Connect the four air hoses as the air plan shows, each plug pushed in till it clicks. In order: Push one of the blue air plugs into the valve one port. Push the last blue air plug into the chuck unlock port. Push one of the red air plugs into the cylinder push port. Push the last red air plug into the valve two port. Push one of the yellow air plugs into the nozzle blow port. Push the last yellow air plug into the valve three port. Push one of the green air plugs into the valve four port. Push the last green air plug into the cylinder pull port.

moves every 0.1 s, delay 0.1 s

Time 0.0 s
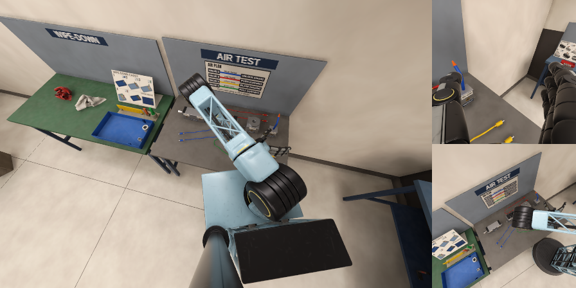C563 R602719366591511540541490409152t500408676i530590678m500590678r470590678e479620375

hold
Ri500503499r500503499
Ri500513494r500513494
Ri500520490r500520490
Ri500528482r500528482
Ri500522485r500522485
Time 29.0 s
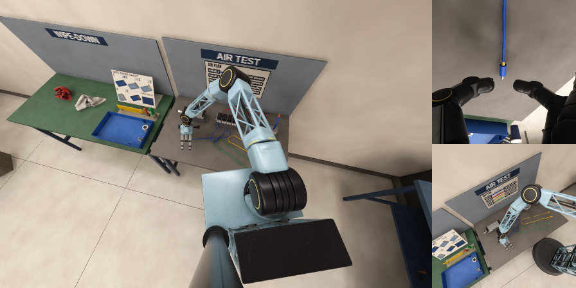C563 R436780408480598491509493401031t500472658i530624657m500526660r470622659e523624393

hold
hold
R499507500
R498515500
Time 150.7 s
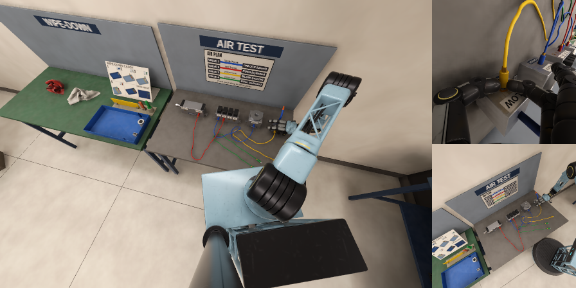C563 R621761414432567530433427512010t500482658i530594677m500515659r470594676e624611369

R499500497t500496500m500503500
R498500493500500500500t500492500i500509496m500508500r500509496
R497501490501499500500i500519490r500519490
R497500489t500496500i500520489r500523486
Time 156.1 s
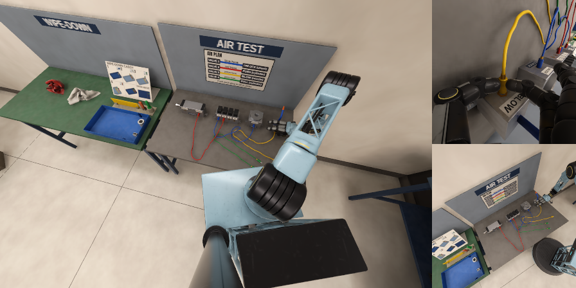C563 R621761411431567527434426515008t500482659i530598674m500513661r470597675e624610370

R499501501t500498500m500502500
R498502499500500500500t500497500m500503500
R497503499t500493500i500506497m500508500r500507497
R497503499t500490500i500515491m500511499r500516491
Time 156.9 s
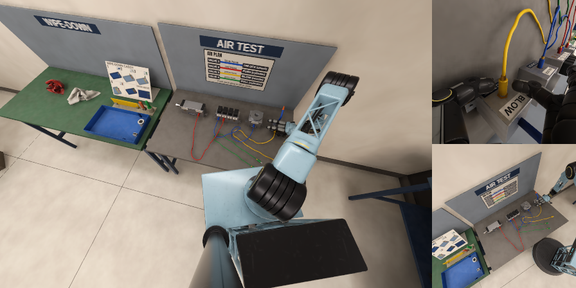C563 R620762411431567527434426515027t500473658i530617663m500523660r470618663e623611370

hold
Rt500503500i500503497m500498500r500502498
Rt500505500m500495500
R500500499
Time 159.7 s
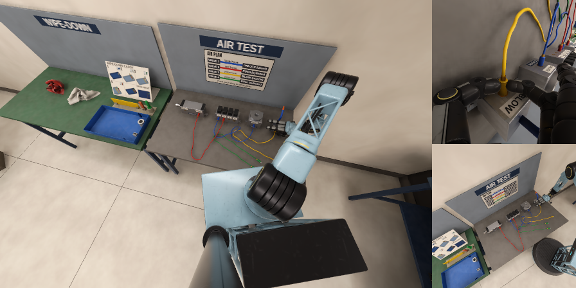C563 R620762412431568525435426518007t500482657i530602674m500513659r470605672e622612371

R503499506498495501500
R502500506501497500500
R502500506503500499500
R502500507504502499500
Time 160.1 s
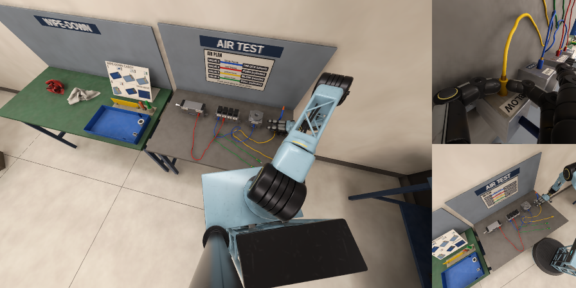C563 R621762412429567521434426515007t500483657i530600674m500513659r470605672e621613372

R501500507502504499500
hold
hold
R500500502
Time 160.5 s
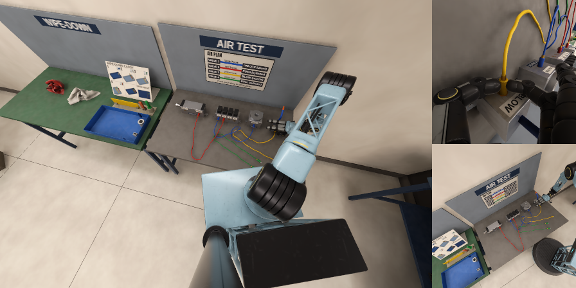C563 R620762413431568525434427517007t500483657i530600674m500513659r470605672e622612371

hold
R500500501
R499500500
hold
hold
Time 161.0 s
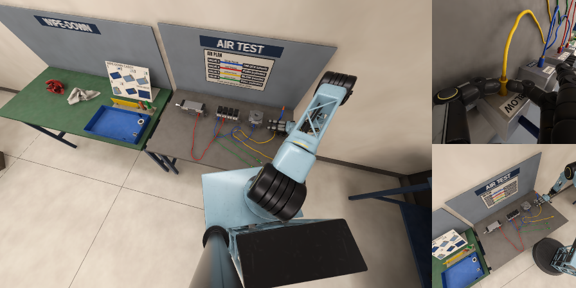C563 R620762412431568525434427516007t500483657i530600674m500513659r470605672e622611371

R499500499
hold
R499500498
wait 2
R500500500
hold
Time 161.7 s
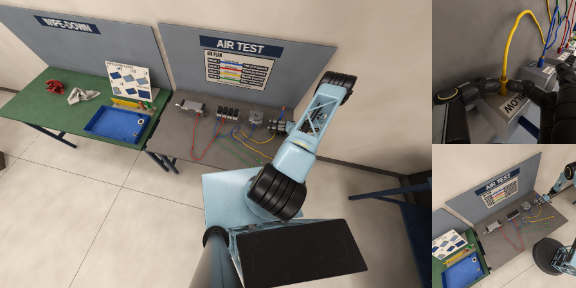C563 R620762412431568525434427516007t500483657i530600674m500513659r470605672e622611371

hold
hold
R500500498t500508496i500499500m500485492r500502499
R499500497t500501499i500499500m500497499r500501500
R499500497500501500500t500499500i500501500m500500501
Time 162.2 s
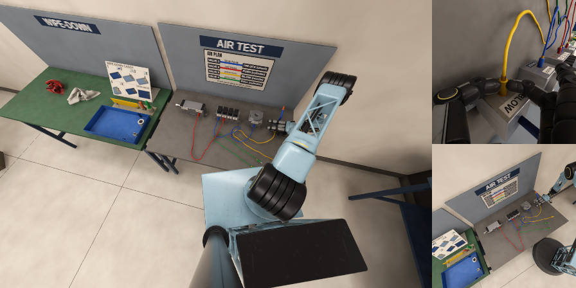C563 R620762412431568525434427516007t500482657i530599675m500513660r470606672e622611371

Ri500501500m500501500
Rt500499500
R500500498t500499500m500501499
R503493494t500496500i500501499m500504499r500502499
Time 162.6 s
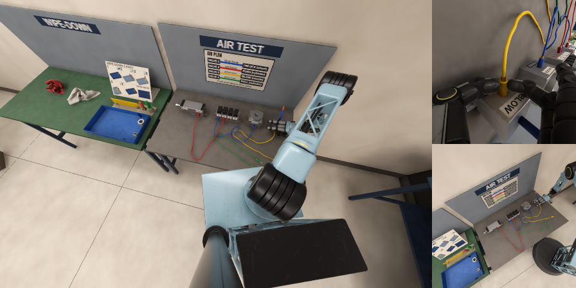C563 R620762411431568526434427517011t500481657i530601674m500515660r470605672e622611370

R508485488500501500500t500491500i500512493m500509499r500509494
R511478482500504497500t500490501i500514491m500511500r500514489
R511477478501508493500t500494501i500513491m500508501r500510492
R506481479502512489500i500506495r500508493
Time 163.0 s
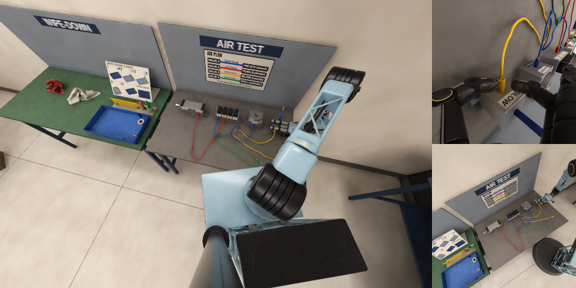C563 R623756406434569528433428519027t500473657i530611668m500524659r470614666e623605369

R502487481503514488500i500508494r500509493
R498493485503515487500i500515487
R497496487504516488500i500514488r500505496
R496497488505515489500i500509492e512477480
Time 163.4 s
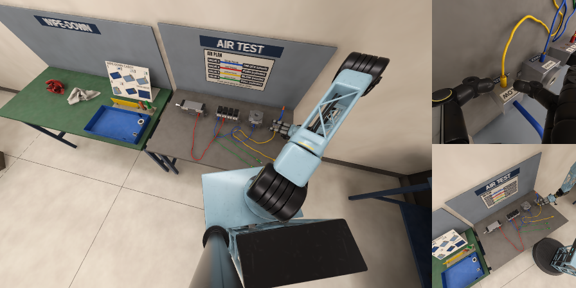C563 R624751399453577543427439530031t500472658i530618663m500526660r470624658e624588364

R497497488505514490500i500503497e517482477
R497498489506514491500i500503497r500501499e512489484
R496498491506514491500e503496495
R495499490507514492500i500503497e497502504
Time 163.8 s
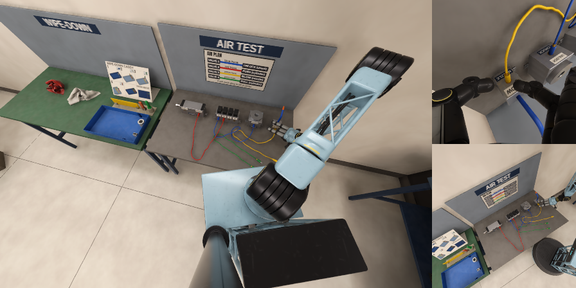C563 R624750395474579556426446541031t500472658i530619662m500526660r470623658e629581356

R495498489507516492500
R496499485507518493500i500503497r500502498
R495499484507519495500i500503497
R495499482506520498500i500503497
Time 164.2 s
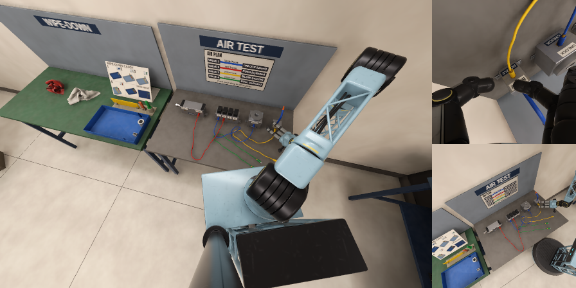C563 R623750390496575566432450553031t500472658i530617663m500526660r470623658e627582358

R494499481505520501500
R494499480503520503500i500505496
R494500480501520505500i500506495
R494500480499520507500
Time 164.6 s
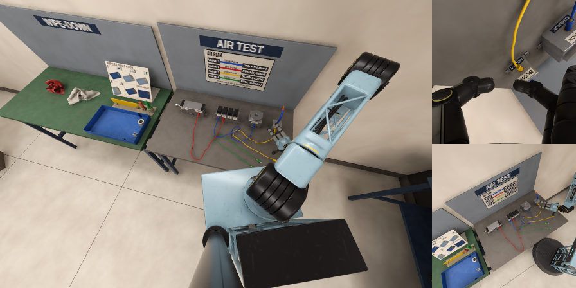C563 R621749382513572568450445567031t500472658i530617664m500526660r470623659e628587359

R495500480497519508500i500505496
R496500482495517509500i500505496e506489491
R496500483492516510500i500505496
R497500485490515510500i500503497
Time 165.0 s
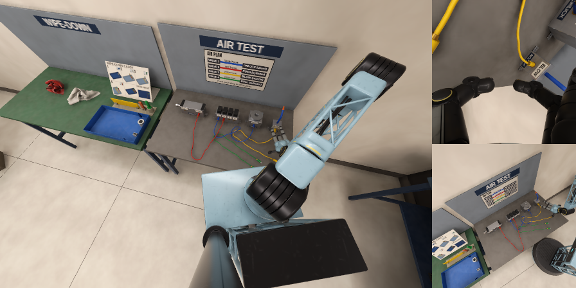C563 R619749374521577560476445580031t500472658i530622660m500526660r470623659e631586357

R496500486488514510500
R496500489487512509500
R497499489485512509500
R498499489485512509500
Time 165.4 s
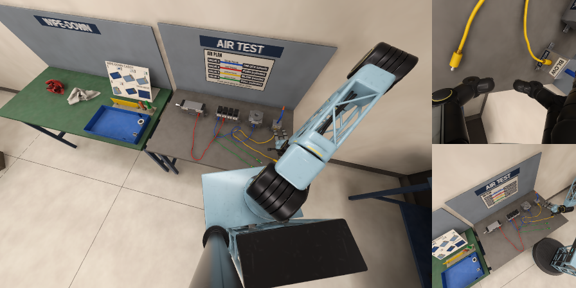C563 R618750368520588543499457590031t500472658i530624657m500526660r470623659e628578355

R498500489484513508500
R498501489484513507500
R498502490485513506500
R497504488485514504500
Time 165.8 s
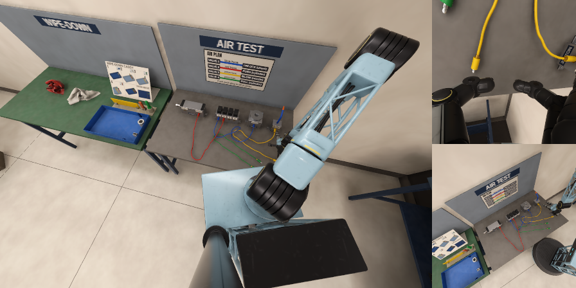C563 R617750363515597520519477595031t500472658i530624657m500526660r470623659e620569358

R497506487487515502500
R496508487489516499500
R497511486492514497500
R497512488495512495500
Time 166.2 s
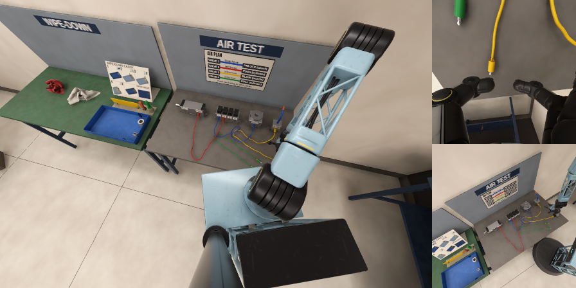C563 R615753357515599501540493591031t500472658i530624657m500526660r470623659e608569366

R497512489497509494500
R498510492498507495500
R499506496499503497500
hold
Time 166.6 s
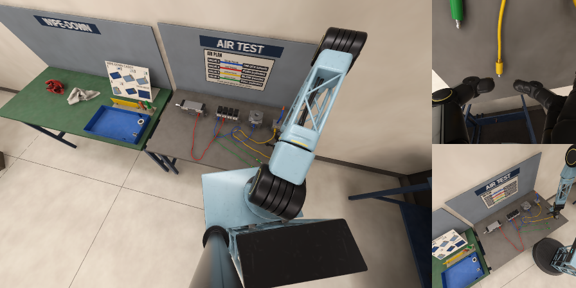C563 R614758353521598495551494586031t500472658i530624657m500526660r470623659e600575374

hold
hold
R497507498499500500500
R496515496498499501500
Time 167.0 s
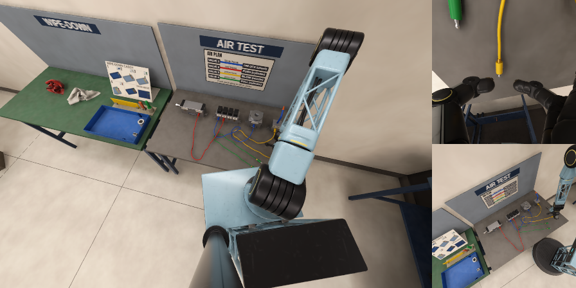C563 R614758353521598495550493586031t500472658i530624657m500526660r470623659e599576375

R495520496
R497519499498499501500
R498517499
R499515500
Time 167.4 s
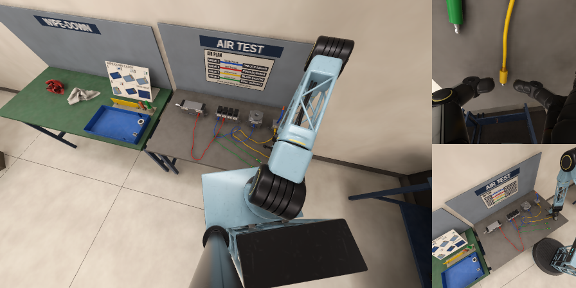C563 R612765352520598492549497587031t500472658i530624657m500526660r470623659e598583378

R500514499
R500511499
R500509499
R500506501
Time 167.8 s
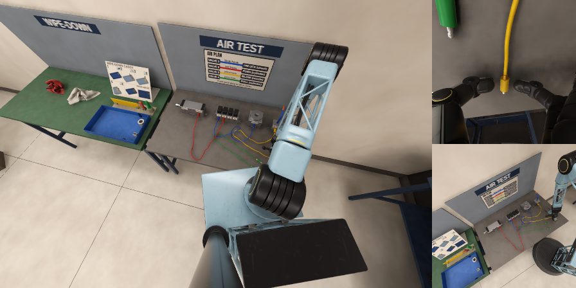C563 R612771351520598492549497587031t500472658i530624657m500526660r470623659e599589380

R500503501
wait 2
Rt500503501m500496500r500502498
R500501500500499500500t500504501m500495500
Rm500495500
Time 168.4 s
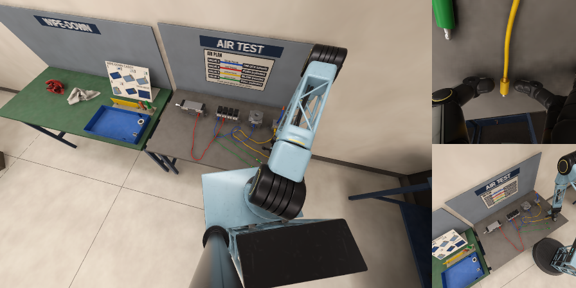C563 R612772351520598492549497587030t500472657i530624657m500526660r470623659e600591380

Rt500503500m500495500
Rt500503500m500495500
Rm500495500
R500500501500499500500t500503501m500495500
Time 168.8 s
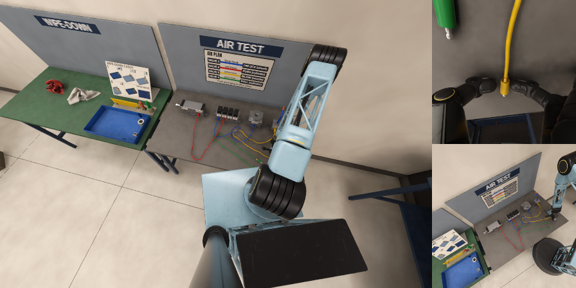C563 R612772351520598492549497587018t500477657i530624657m500519660r470622659e600591380

Rt500503501m500495500
Rt500504500m500495500
Rt500499500m500499499
R500501500500499500500t500504497i500497503m500491494r500501499
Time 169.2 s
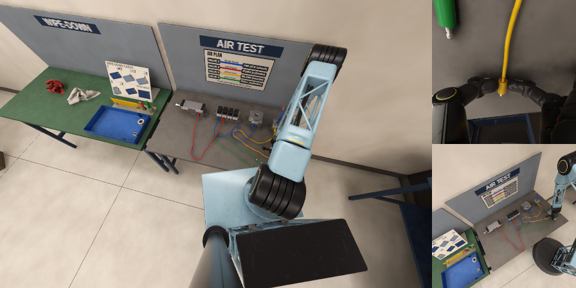C563 R612772351520598492548497588012t500480658i530624657m500515661r470622659e600590380

R500500500t500510494i500493506m500482488r500497502
R500494500t500515492m500477485r500493505
R500487500t500514492i500493506m500479487r500492506e502485495
R500476500t500515492i500492506m500478487r500495504e497475493
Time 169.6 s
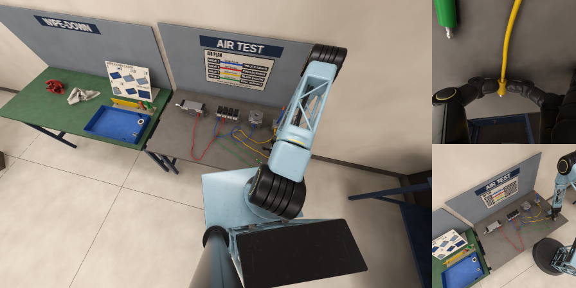C563 R612771351520598492547497588008t500480657i530620661m500512658r470616665e599590380

R499467500i500492506r500498501
R496455503500499501500i500492506
R493448505501497502500i500492505r500499500
R488446511502493503500r500495503
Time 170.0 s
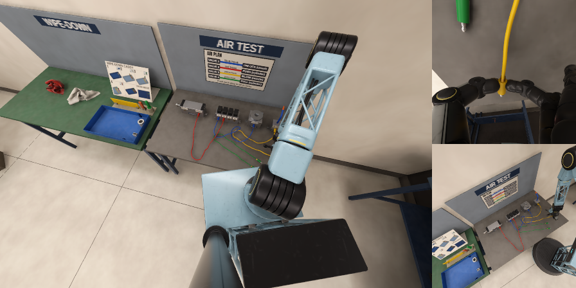C563 R612758352520598493547497588008t500481657i530611668m500512659r470608670e597576376

R482448516503490504500i500497502r500493504
R475454522503486505500i500496502r500493504
R470460526504483506500
R468468528505481506500i500497502r500496502
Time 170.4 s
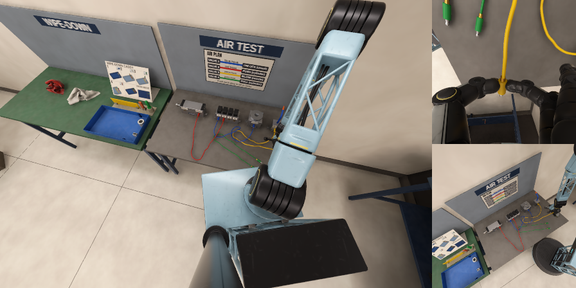C563 R605737358515599499535495594008t500481657i530606671m500512659r470603673e590554366

R468473529507481506500i500497502
R467478528507481505500
R468481528508482505500i500499500r500497501
R467485528509482504500
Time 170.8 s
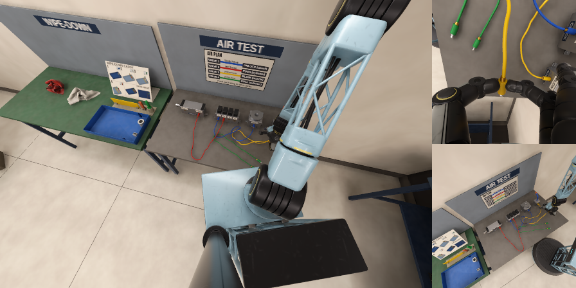C563 R592726369507599510509489599008t500481657i530601674m500512659r470599675e587541358

R468489528510482503500
R468492528511482502500i500498501r500497501
R468494528511482502500e515504497
R468497527511482501500i500496502e514509502
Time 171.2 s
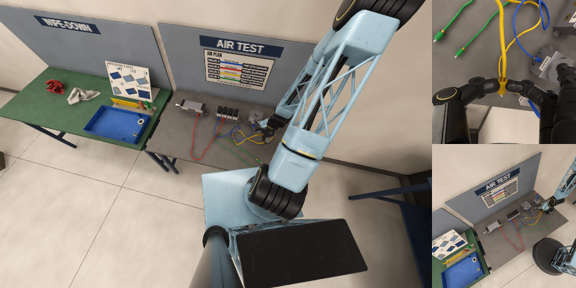C563 R579721381500597523485477596007t500481657i530601674m500512659r470596676e588538354

R469501527512482501500e512513507
R468505528511482501500e511518511
R467508528511482502500e513522513
R468511528510482503500e518527514
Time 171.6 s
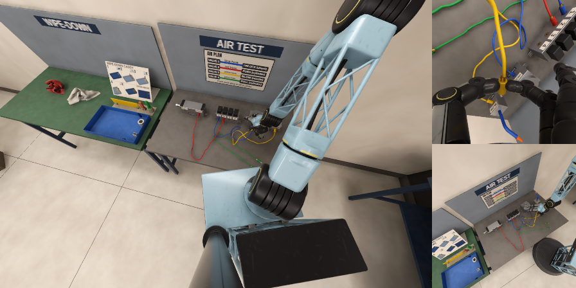C563 R566720392492593536462463585007t500481657i530598675m500512659r470594676e591543357

R468515529509482504500t500515491i500498500
R468520529507481506500
R469524528506481507500
R471527527505481509500i500499501
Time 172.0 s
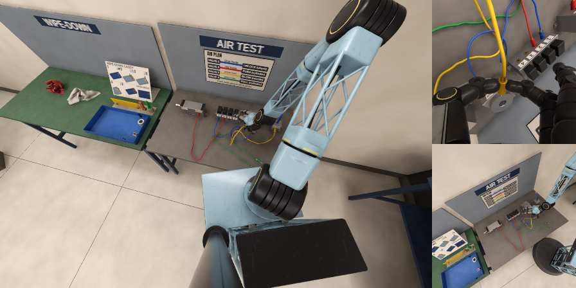C563 R552726404477587543444452568007t500481657i530596676m500512659r470594676e597554363

R472528526505482510500
R473529525505483510500e548563502
R474530523506484510500e541564502
R476530521506486509500e533563502
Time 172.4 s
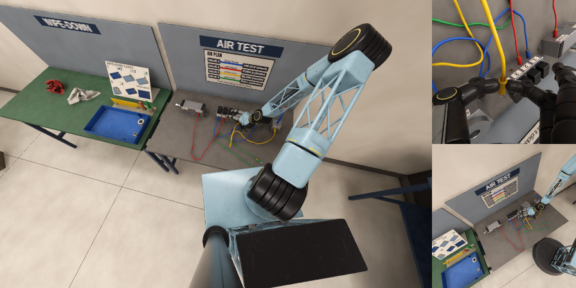C563 R538737415455580539435440547007t500481657i530595677m500512659r470594676e616581367

R479531519507487508500e528564501
R481532517507488507500e525565499
R482534515508490506500e524567496
R485534513508492505500e521567493
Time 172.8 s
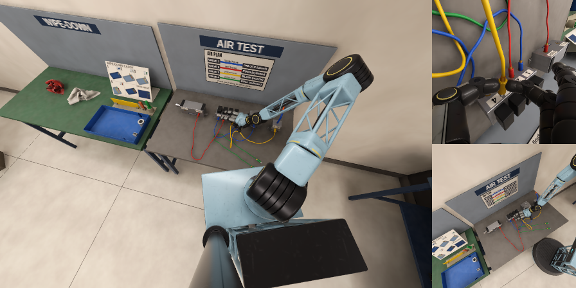C563 R530748422442572537434431531007t500481657i530595677m500512659r470594676e623599367

R488531510507494503500e515558493
R492524506506496502500t500515492m500476485e508542496
R495513503
hold
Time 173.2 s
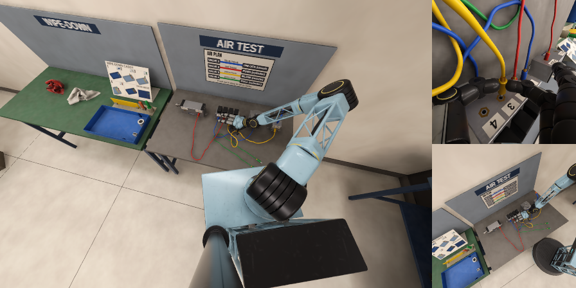C563 R525759427435566537435426518007t500481657i530595677m500512659r470594676e629621365

hold
Rt500513494i500499500m500480489r500499501
R500500500500500500500t500509496i500497501m500485492r500496502
Rt500508497m500488494r500497501
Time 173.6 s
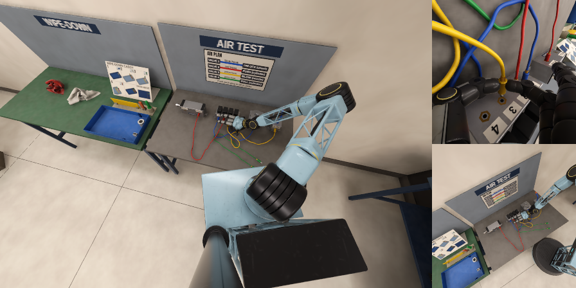C563 R525760427435565538435426517007t500481657i530594677m500512660r470594676e629623365

Ri500499500m500487493r500499500
Ri500501499r500502499
hold
Ri500511495r500511495
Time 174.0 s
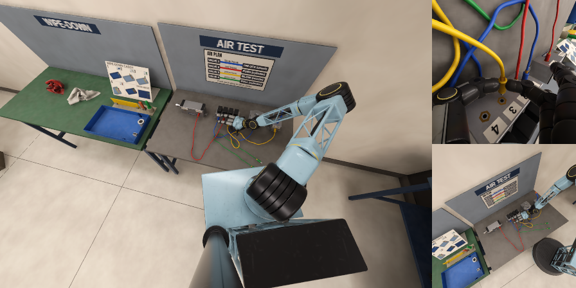C563 R525760427435565538435426516008t500481658i530592677m500512660r470592677e629623365

Ri500515492r500515492
Ri500515492r500515492
Ri500514491r500514491
Ri500514490r500514490
